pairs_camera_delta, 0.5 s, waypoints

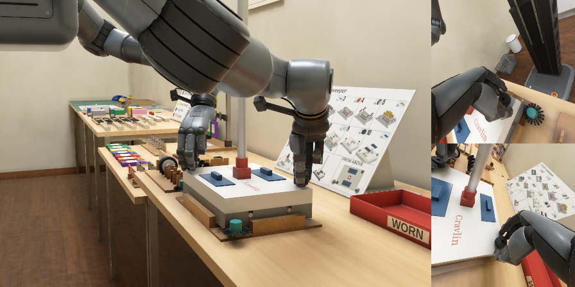R 173 67 890, 0 99 15, 25 -14 96, 35, tips 17 21 123, 26 73 125, 6 73 124, -13 40 65. L -59 44 1048, 1 99 16, 21 -16 96, 37, tips 17 -20 124, 26 -73 125, 6 -73 124, -13 -40 65. Base. Camera 1130, 0 -99 -16

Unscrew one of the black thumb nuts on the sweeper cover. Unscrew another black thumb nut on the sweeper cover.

R: position x=-1 y=+0 z=+2 rotation rx=+0.6 ry=+34.3 rz=+4.6 grip=-14 thumb thumb_x=+0 thumb_y=+6 thumb_z=+0 index index_x=+0 index_y=-9 index_z=+0 middle middle_x=+0 middle_y=-8 middle_z=+0 ring ring_x=+0 ring_y=+0 ring_z=+0 | L: position x=+2 y=-2 z=+0 rotation rx=-0.3 ry=+34.3 rz=+6.0 grip=-18 thumb thumb_x=+0 thumb_y=-9 thumb_z=+0 index index_x=-1 index_y=+9 index_z=+0 middle middle_x=+0 middle_y=+9 middle_z=+0 ring ring_x=+0 ring_y=+0 ring_z=+2
